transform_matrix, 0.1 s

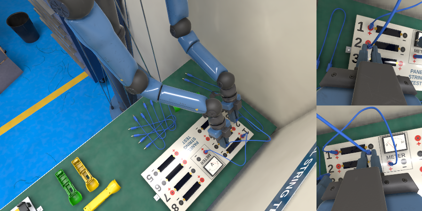R 632 -100 123, 57 -13 -81, -21 -98 1, 12. L 616 48 108, 57 -17 -81, -20 -98 7, 12. Base. Camera 525 -464 1011, -26 35 -90, 82 58 -1
right matrix: 0.794 -0.211 0.571 0.632 -0.166 -0.977 -0.131 -0.100 0.585 0.009 -0.811 0.123; gripper: 0.012
left matrix: 0.798 -0.205 0.567 0.616 -0.127 -0.977 -0.174 0.048 0.589 0.066 -0.805 0.108; gripper: 0.012
base: 0.000 0.000 0.000

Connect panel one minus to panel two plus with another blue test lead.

right matrix: 0.793 -0.211 0.572 0.653 -0.170 -0.977 -0.126 -0.105 0.585 0.002 -0.811 0.089; gripper: 0.000
left matrix: 0.798 -0.206 0.566 0.630 -0.130 -0.976 -0.173 0.044 0.588 0.065 -0.806 0.088; gripper: 0.000
